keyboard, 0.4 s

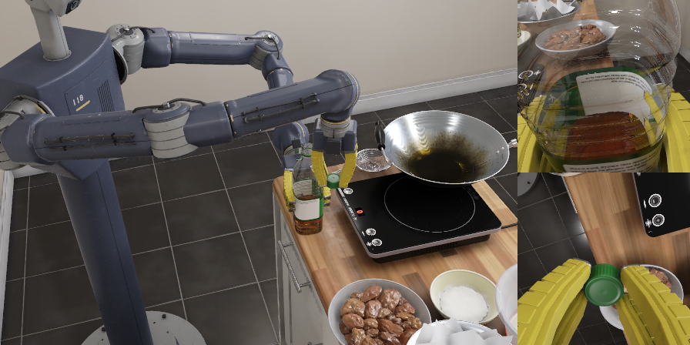R 126 921 1132, 0 100 0, 99 0 -17, 24. L 79 1096 1256, 16 24 -96, -99 0 -17, 72. Camera 2097, -3 62 79, 100 5 0

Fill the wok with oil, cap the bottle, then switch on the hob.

R> a23 r39 w65 q41 x24 L> x9
